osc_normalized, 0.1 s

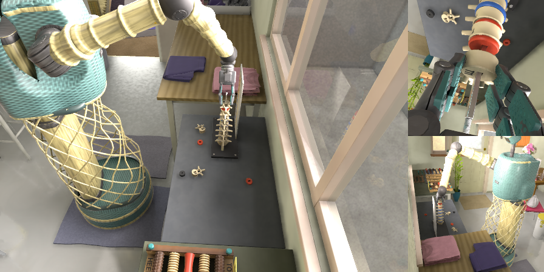R 768 -229 344, -16 -63 -76, 97 -23 -1, 40. Base. Camera 462 -1223 1171, 13 68 -72, 98 -19 0

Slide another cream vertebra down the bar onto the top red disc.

[-0.001, 0.000, -0.028, 0.000, 0.000, 0.000, 0.37, 0.000, 0.000, 0.000]
